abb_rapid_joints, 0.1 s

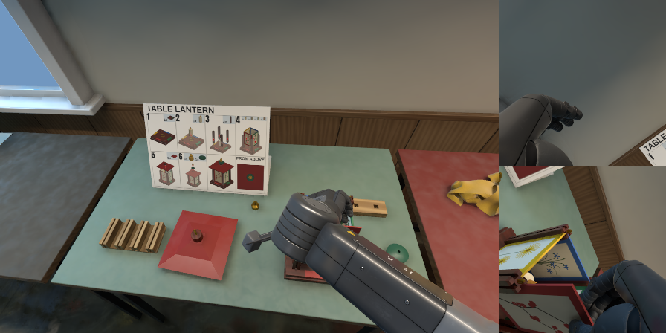R joints 59 96 -67 129 43 -77 41, 340 -502 249, -14 -49 -86, 98 -17 -6, 0, tips 17 43 123, 22 56 124, 4 55 122, -12 63 122, -28 65 109. L joints 90 23 -42 98 47 -88 35, 549 63 585, 47 -17 -87, -81 30 -50, 96, tips 15 12 123, 21 -106 124, 4 -106 125, -13 -107 122, -28 -104 102. Torso joints 381. Base. Camera 101 -330 750, 66 -4 -75, -13 -99 -6
T_ROB_R: MoveAbsJ [58.8,95.7,-66.9,128.6,43.4,-76.8,40.9], vmax, fine, tool0;
T_ROB_R: g_MoveTo 0.0;
T_ROB_R: Set_thumb [17.0,42.6,122.8];
T_ROB_R: Set_index [21.6,56.5,123.5];
T_ROB_R: Set_middle [4.3,55.2,121.9];
T_ROB_R: Set_ring [-12.4,63.0,121.7];
T_ROB_R: Set_little [-27.7,64.8,109.2];
T_ROB_L: MoveAbsJ [90.3,22.9,-42.2,97.7,46.9,-87.9,35.3], vmax, fine, tool0;
T_ROB_L: g_MoveTo 96.0;
T_ROB_L: Set_thumb [15.0,12.0,123.1];
T_ROB_L: Set_index [21.1,-105.6,124.2];
T_ROB_L: Set_middle [4.0,-106.2,125.3];
T_ROB_L: Set_ring [-12.6,-106.9,121.5];
T_ROB_L: Set_little [-28.1,-104.4,102.2];
Set_torso [381.1];
Set_base [0.0,0.0,0.0];

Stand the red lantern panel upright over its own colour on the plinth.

T_ROB_R: MoveAbsJ [54.9,94.3,-70.5,127.4,37.3,-73.0,45.7], vmax, fine, tool0;
T_ROB_R: Set_thumb [17.7,53.5,118.6];
T_ROB_R: Set_index [21.0,50.2,121.0];
T_ROB_R: Set_middle [4.4,51.3,119.9];
Set_base [0.1,0.1,0.0];
